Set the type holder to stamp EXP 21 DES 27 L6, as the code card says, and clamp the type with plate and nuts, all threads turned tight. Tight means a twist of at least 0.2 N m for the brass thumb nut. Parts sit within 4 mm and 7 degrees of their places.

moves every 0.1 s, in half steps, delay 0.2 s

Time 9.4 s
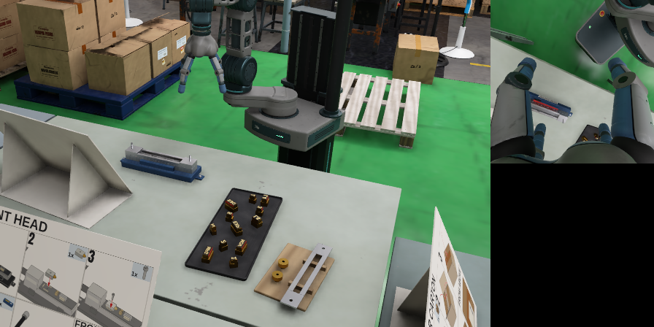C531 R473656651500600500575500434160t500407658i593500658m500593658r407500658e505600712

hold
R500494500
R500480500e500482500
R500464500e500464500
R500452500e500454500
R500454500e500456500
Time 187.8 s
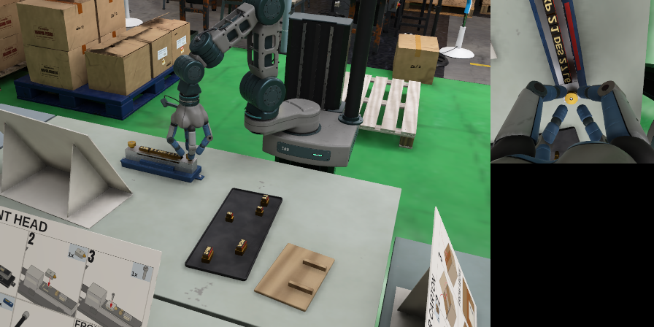C531 R467693596500600500598500520033t500474658i526500657m500526657r474500657e519588627

R498506501
hold
hold
hold
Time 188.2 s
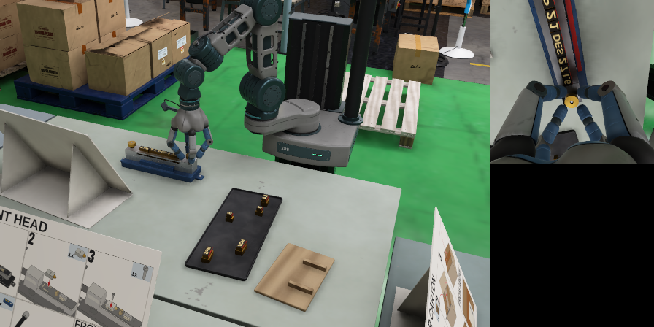C531 R467695596500600500598500520033t500474658i526500657m500526657r474500657e518588626

hold
hold
R500502500
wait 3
Rt500505500i496500500m500495500r504500500
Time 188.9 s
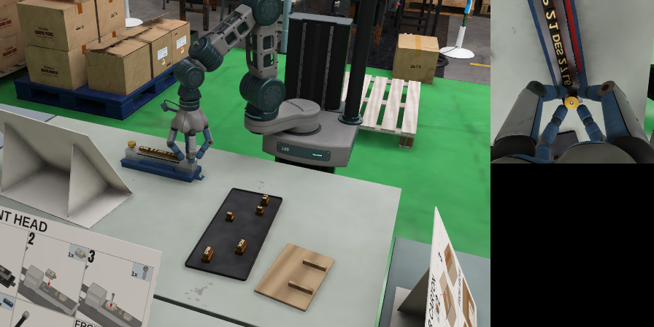C531 R467696596500600500598500520033t500474658i526500657m500526657r474500657e518588626

hold
Rt500505500i496500500m500495500r504500500
Rt500505500i496500500m500495500r504500500
Rt500501500i496500500m500495500r504500500
Ri496500500m500495500r505500500
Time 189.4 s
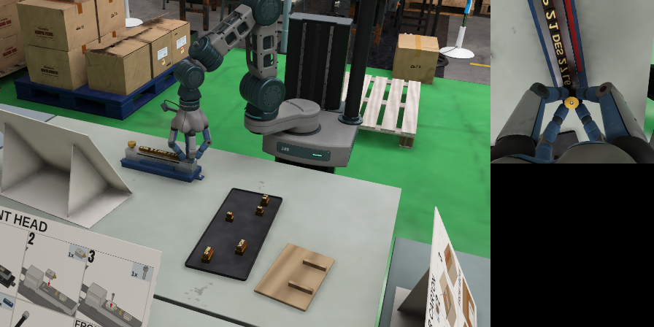C531 R467696596500600500598500520023t500479658i522500657m500521657r478500657e518588626

Ri495500500m500500499r499500500
Rt500508497i492500496m500490495r509500496
Rt500519490i476500486m500475485r525500485
Rt500523487i471500480m500468480r532500480
R502500499500512500500t500522487i470500480m500468479r532500479
R502498499500534500500t500524485i467500476m500464475r535500476
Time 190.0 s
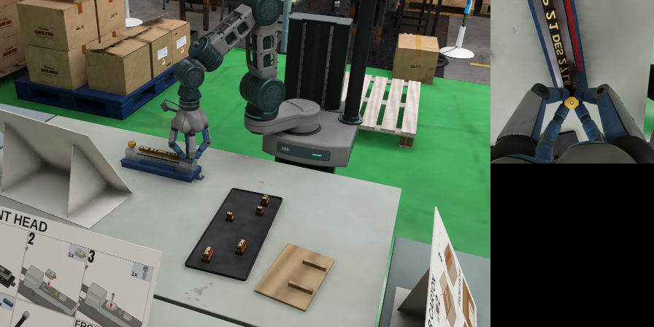C531 R467696596500600500598500520019t500481657i518500657m500518657r480500657e518588626

R502498499500560500500t500527483i464500473m500461471r538500472
R500498500500584500500t500528483i462500471m500460470r540500471
R500498500500598500500t500525485i465500475m500463473r537500474
R500498500500604500500t500520489i472500482m500469480r530500481
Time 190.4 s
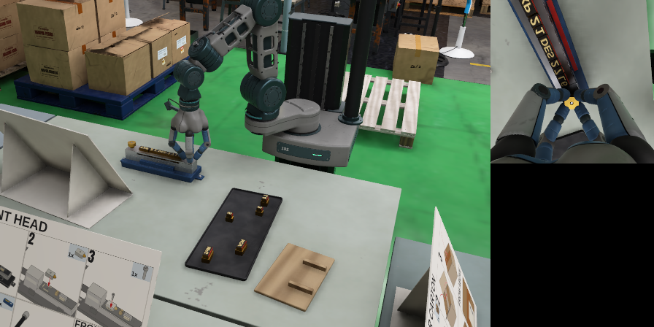C531 R467696596500600500600500495017t500481657i517500657m500518657r481500657e518588625

R500498500500604500500i473500482m500470481r529500482
R500498500500602500500
R500498500500602500500
R500498500500604500500t500522487i469500478m500466477r533500478
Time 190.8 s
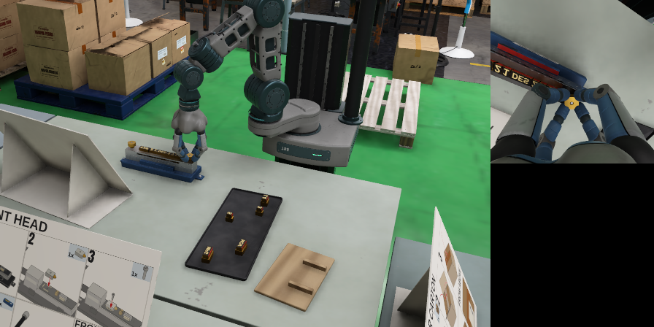C531 R467696596500600500570500428018t500481657i517500657m500518657r481500657e520589621

R500498500500604500500t500525485i465500475m500463473r536500474
R501498502500602500500t500527483i462500471m500460469r540500470
R499498503500602500500
R499498503502604499500
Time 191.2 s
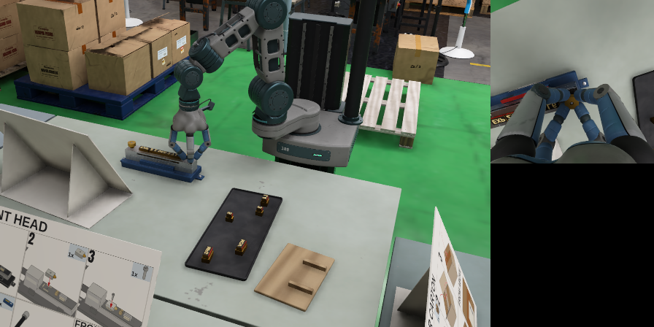C531 R467696596500600500500500400017t500481657i517500657m500518657r481500657e521589618

R501498502502604499500
R501498502500604500500
R501498502500588500500
R501498502500558500500
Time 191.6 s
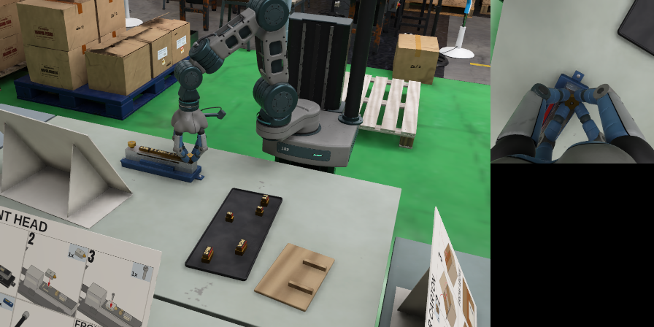C531 R467696596501600500431500427017t500482657i517500657m500518657r481500657e523589615

R502498503500532500500
hold
hold
hold
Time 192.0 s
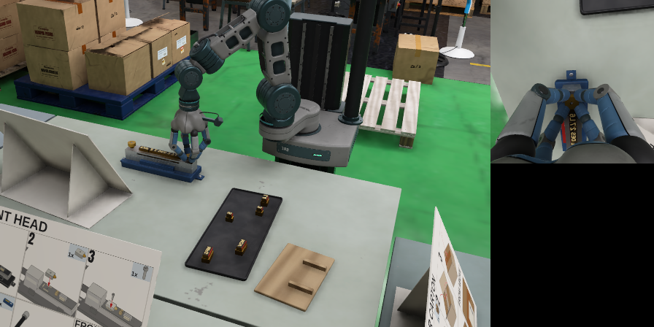C531 R467696596500600499406500465017t500482657i517500657m500518657r481500657e523589613

R502498503500546500500
R502498503500588500500
R502498503502604499500
R502498503501600497500
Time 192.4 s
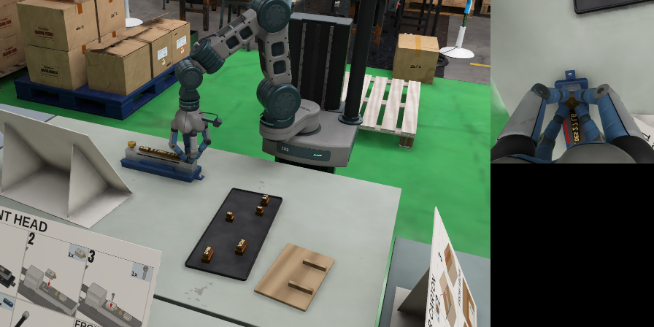C531 R467696596500600499402500478017t500481657i517500657m500518657r481500657e524589613

R502498503500576500500
R503498508500548500500t500525485i465500473m499459469
Rm499459469r544500467
R503498505500508500500m499458468
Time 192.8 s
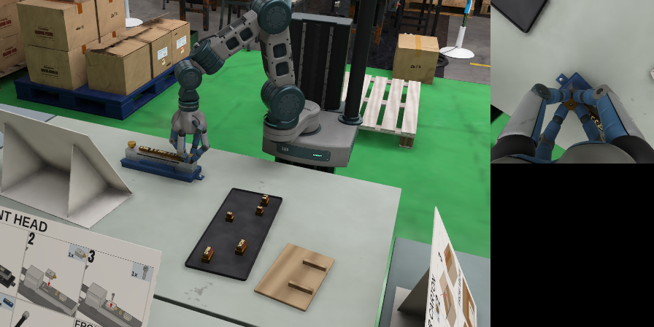C531 R467696595500600500410500543017t500483656i515500655m500519657r478500658e524590611

Rm499458468r542500468
Rm498458468
R503498505501508497500i464501472m498458468
R503498505499542498500i464501472m498458468r541501468
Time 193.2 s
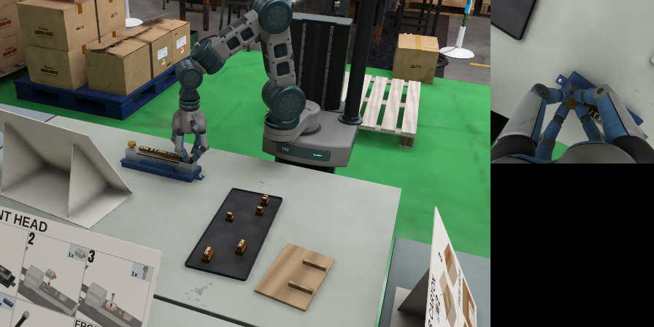C531 R467696596499600500414499551017t500482656i516500656m500518657r480500657e525590611

R503498505500580500500i464501472m498458468r541501468
R502498503500600500500i463501472m498458468r540501469
R501500502500600500500i461501471m498458468r539501470
R501500504500576500500i461501471m498456467r540501470
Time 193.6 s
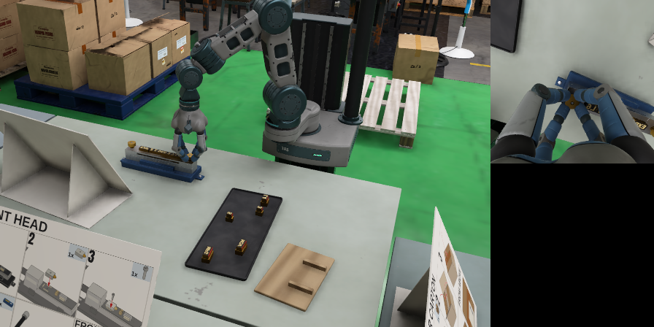C531 R467696596499600499433500574018t500482656i518500656m500519657r481500657e525590610

R502500506499546498500t499523486i461501470m498455464r539501470
R500500504499522498500i461501470m498457466r538501471
Ri461501470m498457466r538501471
Ri461501470m498458467r538501471
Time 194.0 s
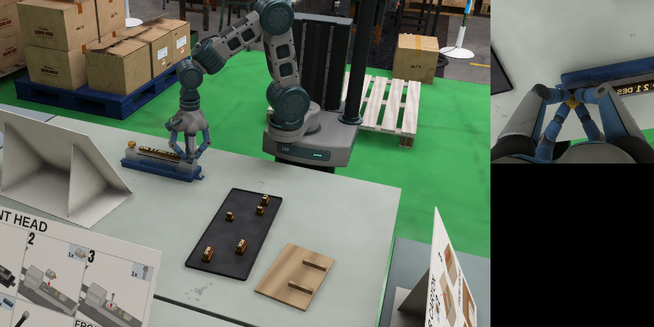C531 R467696596499600499481500598017t500483656i518500656m500519658r482500656e526590609

Ri461502470m498458466r538502471
R501500502502506499500i461502470m498458466r538502471
R501500502502528499500i461502470m498458466r538502471
R501500502500550500500i461502470m499458467r538502471
